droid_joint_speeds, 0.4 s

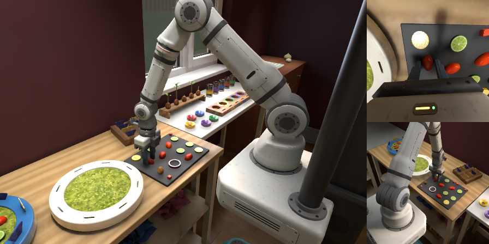R joints -20 43 116 1 22 10, 499 162 828, -1 0 -100, 16 -99 0, 36. Torso joints 545. Base. Camera -100 689 1406, 56 -69 -45, -77 -64 3

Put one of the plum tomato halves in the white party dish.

[0.00, 0.02, -0.01, 0.00, -0.01, 0.00, 0.76, 0.000, 0.000, 0.000, 0.000]
